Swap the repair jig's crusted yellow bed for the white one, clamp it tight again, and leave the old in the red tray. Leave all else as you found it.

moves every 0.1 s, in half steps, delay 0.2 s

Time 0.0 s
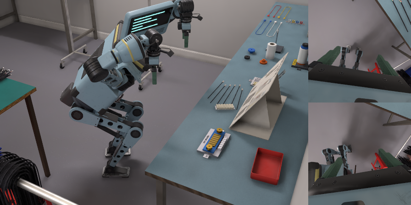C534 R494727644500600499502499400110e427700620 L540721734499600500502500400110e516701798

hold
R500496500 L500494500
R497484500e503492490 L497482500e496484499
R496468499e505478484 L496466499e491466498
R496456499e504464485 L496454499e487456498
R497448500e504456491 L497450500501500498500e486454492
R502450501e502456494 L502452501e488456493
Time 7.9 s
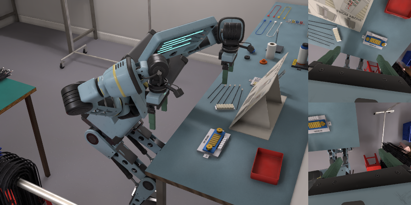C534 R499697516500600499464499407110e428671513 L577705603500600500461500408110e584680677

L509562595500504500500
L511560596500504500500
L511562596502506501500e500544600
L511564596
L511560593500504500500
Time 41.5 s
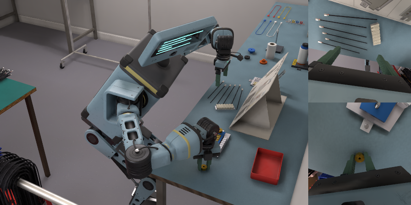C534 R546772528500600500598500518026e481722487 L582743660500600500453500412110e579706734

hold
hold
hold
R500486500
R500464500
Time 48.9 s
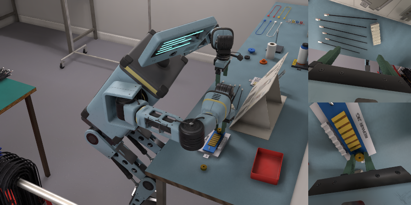C534 R570765584500600499424500565026e531717517 L582742660500600500453500412110e579707734

R501502498500612500500
R501498498500612500500
R500500500500610500500e500496500
R500500500500612500500
R499500502500612500500
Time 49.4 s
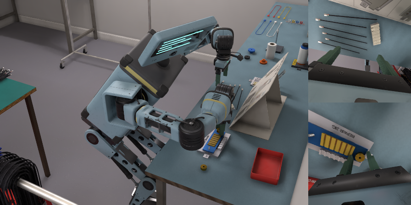C534 R570766584500600500502500600040e531716517 L582743660500600500453500412110e579706734

R499500502499614502500e500492500
R500500500497610500500
R500500500498612499500
R500500500500610500500e498494499
R500500500500610500500
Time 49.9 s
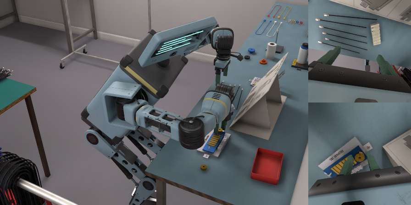C534 R570766584500600499589500545040e531715517 L582743660500600500453500412110e579707734

R500500500500610500500
R500500500500612500500e500496500
R500500500499612502500
R500500500499612502500e498490499
R500500500500610500500
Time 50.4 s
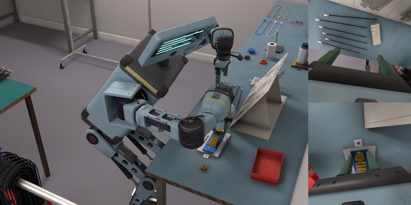C534 R570766584500600500583500444040e530713517 L582743660500600500453500412110e579707734

R500498500500612500500
R500500500500612500500e498492499
R500500500500612500500
R500500500500610500500
R500500500499612502500e500488503
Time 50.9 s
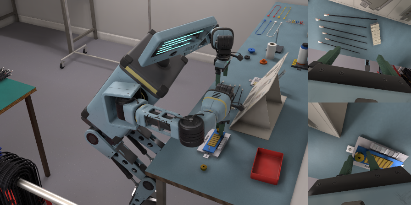C534 R570766584500600500491500400040e530711517 L582743660500600500453500412110e579706734

R500500500499612502500
R500498500498612499500
R500500500500606500460
R500500500500534500500
R500502500500444500500e500498500
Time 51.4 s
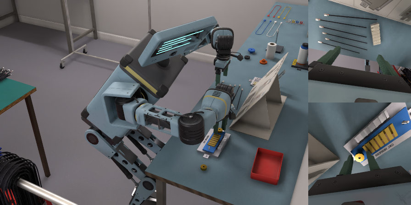C534 R570766584500600500408500460040e530709517 L582743660500600500453500412110e579706734

R500500500500398500500
R500502500500388500500
R500502500500390500500e500510497
R498502499502388501500
R498502499502388501500e498506496
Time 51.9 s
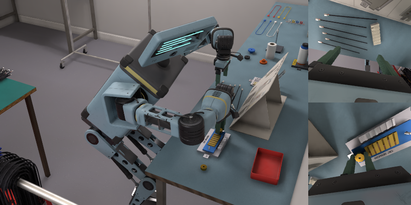C534 R570766584500600499449500414026e530711517 L582743660500600500453500412110e579706734

R498502499502388501500
R498502499502388501500
R498502499502388501500e498508496
R498502499502390501500
R500502497500390500500e500502500
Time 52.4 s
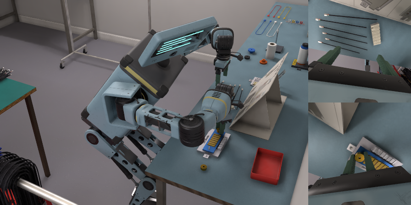C534 R571765584500600500551500414026e531713517 L582743660500600500453500412110e579706734

R500502497502388501500
R500502497502390501500
R500502497500388500500e500504500
R500502497500388500500
R500502497500388500500
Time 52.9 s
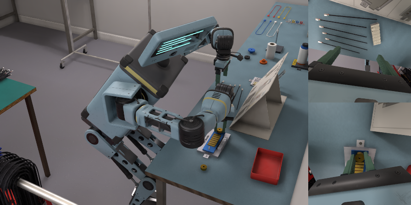C534 R570765584500600500600500503026e531714517 L582743660500600500453500412110e579706734

R500502497500390500500e498504496
R500502497500388500500
R500502497500390500500
R501502498502388501500e500506500
R501502498502388501500
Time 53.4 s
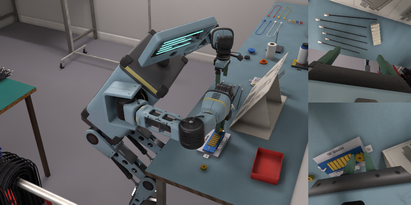C534 R570765584500600499546500589026e531716517 L582743660500600500453500412110e579707734

R501502498502390501500e500502500
R501504498503388500500
R501504498503390500500
R501504498502418501500e500502500
R501504498500464500500
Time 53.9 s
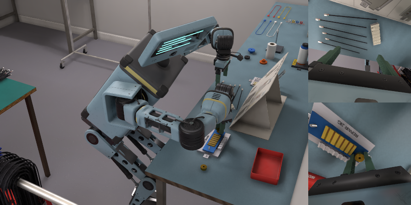C534 R570765584500600500444501583026e531717517 L582743660500600500453500412110e579706734

hold
hold
R500504500500548500514
R500504500500596500500
R500502500500610500500e500496500
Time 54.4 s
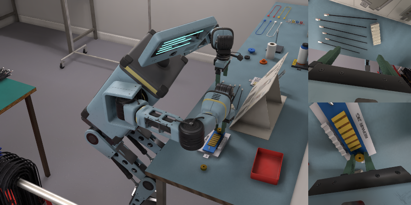C534 R570765584500600500427501569027e531717517 L582743660500600500453500412110e579706734

R500498500500610500500
R498500499500614500500
R500500500500612500500e498494499
R502500501499610502500
R500500500499612502500
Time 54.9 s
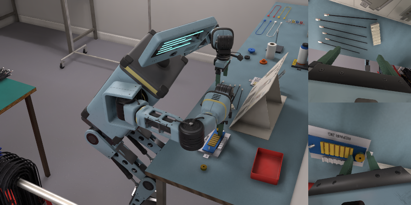C534 R570766583500600500524500597040e530716517 L582742660500600500453500412110e579706734

R500500500497612500500e500492500
R500500500498612499500
R500500500500610500500
R500500500500612500500e498492499
R500500500500612500500
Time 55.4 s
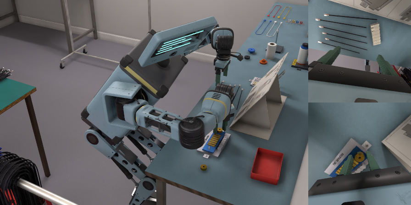C534 R570766584500600500597500526040e530715517 L582743660500600500453500412110e579706734

R500498500500612500500
R500500500499612502500e500496500
R500500500499610502500
R502500501500612500500e498490499
R500500500500612500500
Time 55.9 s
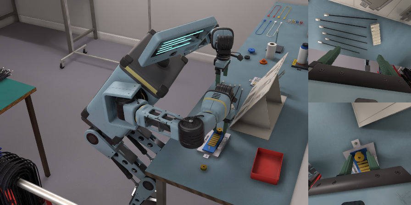C534 R570766584500600500569500428040e530713517 L582743659500600500453500412110e579706734

R500500500500612500500
R500500500499612502500e498492499
R500500500499612502500
R500500500498612499500
R500500500498612499500e498492499
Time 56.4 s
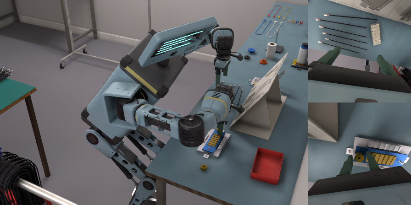C534 R570766583500600500470500405040e530711517 L582742659500600500453500412110e579706734

R500500500500612500500
R500498500500604500460e500490503
R500500500500536500500
R500500500500446500500
R500502500502398501500e502506501
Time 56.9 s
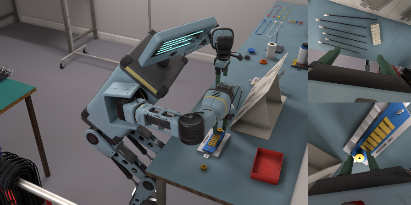C534 R570766583500600499404500471027e530709517 L582743660500600500453500412110e579707734

R499502502502388501500
R499502502500388500500
R498502499500388500500e498508496
R498502499502388501500
R498502499502388501500
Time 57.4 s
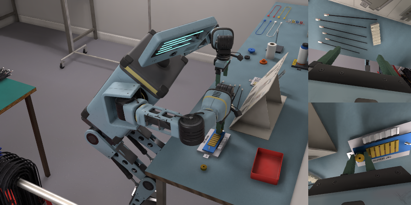C534 R571765584500600499468499405026e530711517 L582743660500600500453500412110e579706734

R498502499502388501500e498504496
R498502499502388501500
R497502498500388500500
R498502496502390501500e500506500
R498502496502388501500
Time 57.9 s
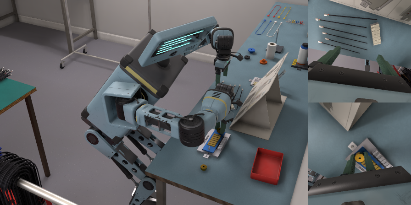C534 R571765584501600500568499427026e531713517 L582743660500600500453500412110e579706734

R498502496500388500500
R498502496500388500500e500504500
R500502497500388500500
R501502496500390500500
R501502496500388500500e500502500
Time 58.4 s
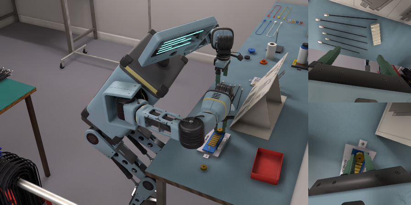C534 R570765584500600500597500524026e531715517 L582743660500600500453500412110e579706734

R501502496500390500500
R501502496500388500500
R502502497500388500500e498504496
R502504497502390501500
R501504498502390501500
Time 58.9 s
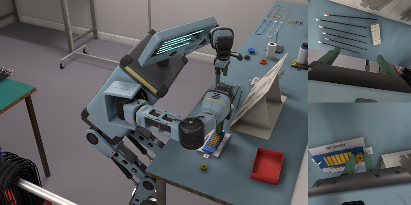C534 R570765584500600499525501597026e531716517 L582743660500600500453500412110e579706734

R501504498503388500500e500506500
R501504498503390500500
R501504498503418500500
R501504498502462501500
hold
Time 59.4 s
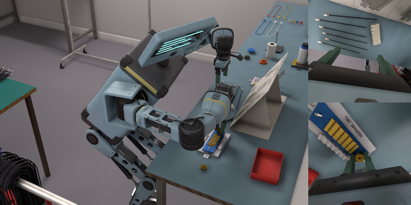C534 R570765584500600499430501571026e531717517 L582743660500600500453500412110e579707734

hold
R500504500500548500514e498492499
R500504500500596500500
R500500500500612500500
R500500500500614500500
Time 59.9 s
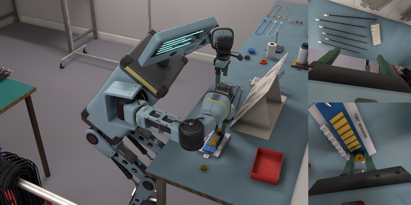C534 R570766584500600499442501581040e531716517 L582742659500600500453500412110e579706734

R500500500500612500500e500492500
R500500500499612502500
R500500500499612502500
R500500500500612500500e498492499
R500500500500610500500
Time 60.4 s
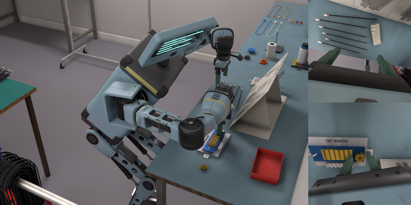C534 R570766584500600500544500590040e531716517 L582743660500600500453500412110e579707734

R500500500499612502500
R502500501498612499500
R500500500498612499500e498490499
R500498500500610500500
R500498500500610500500
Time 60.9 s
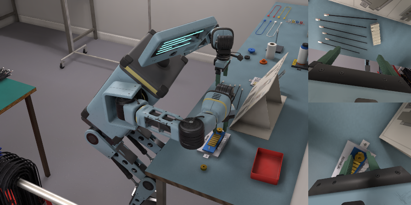C534 R570766584500600500600500504040e530714517 L582743660500600500453500412110e579706734

R500502500499612502500
R500502500499612502500e500494500
R500500500500612500500
R500498500500612500500e498492499
R500498500500614500500
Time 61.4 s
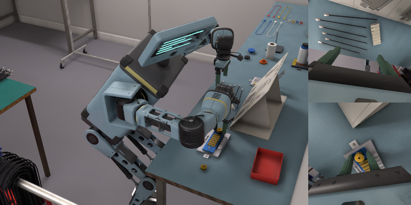C534 R570766584500600500553500415040e530713517 L582743660500600500453500412110e579707734

R500500500500612500500e500490503
R500500500500610500500
R500500500500610500500
R500500500499602502460e498492499
R500500500500526500500
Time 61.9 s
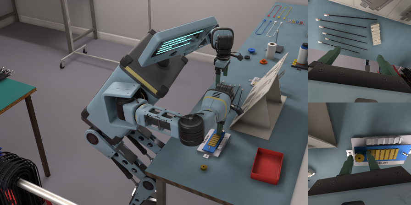C534 R570766584500600500450500413040e530711517 L582743660500600500453500412110e579706734

R500500500500438500500
R498500499500396500500e502506501
R498500499500386500500
R498500499500388500500
R498500499502390501500e500502500
